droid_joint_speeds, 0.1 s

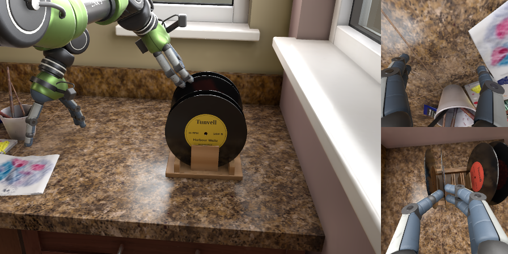R joints -23 43 48 -25 -44 165, 792 -41 181, 33 -47 -82, -82 -57 0, 2, tips 0 -10 144, 12 9 146, -12 9 146. L joints 0 39 37 0 -116 0, 600 221 34, 0 0 -100, -100 0 0, 126, tips 0 75 145, 12 -74 147, -12 -74 147. Torso joints 816. Camera 129 -562 454, 72 54 -43, 61 -79 2

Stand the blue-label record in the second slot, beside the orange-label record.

[-0.05, -0.25, 0.64, 0.10, -0.37, -0.15, 0.96, 0.000, 0.000, 0.000, 0.000, 0.018, 0.006, 0.000, 0.018, 0.006, 0.00, 0.00, 0.00, 0.00, 0.00, 0.00, 0.00, 0.000, 0.000, 0.000, 0.000, 0.000, 0.000, 0.000, 0.000, 0.000, 0.000]
